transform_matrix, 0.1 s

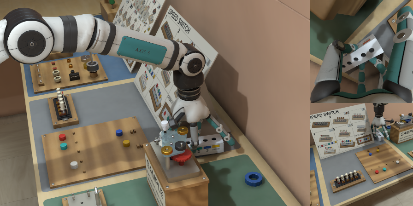R 791 40 840, 0 0 -100, 22 98 0, 43, tips 0 -29 145, 106 -34 135, 16 25 146, -16 25 145, -105 -34 136. Camera 335 -1027 1642, 28 82 -50, 93 -35 -6
matrix: -0.976 0.219 0.003 0.791 0.219 0.976 0.001 0.040 -0.003 0.001 -1.000 0.840; gripper: 0.043; thumb: 0.000 -0.029 0.145; index: 0.106 -0.034 0.135; middle: 0.016 0.025 0.146; ring: -0.016 0.025 0.145; little: -0.105 -0.034 0.136

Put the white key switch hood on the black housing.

matrix: -0.975 0.223 0.002 0.785 0.223 0.975 0.000 0.039 -0.002 0.001 -1.000 0.868; gripper: 0.028; thumb: 0.000 -0.001 0.129; index: 0.100 -0.032 0.139; middle: 0.003 0.003 0.133; ring: -0.005 0.004 0.134; little: -0.100 -0.033 0.140
